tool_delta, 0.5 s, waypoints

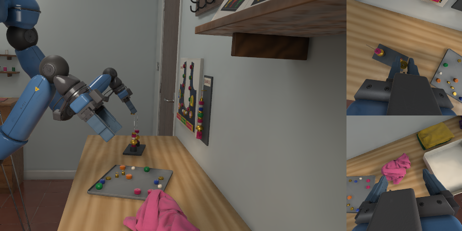R -156 199 889, 70 71 -2, -3 0 -100, 94. L -197 277 1755, 55 82 12, 23 -1 -97, 22. Camera 515, 1 16 99, 100 -5 0

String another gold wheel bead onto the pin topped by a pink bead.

R500500500 L534384524502500498479
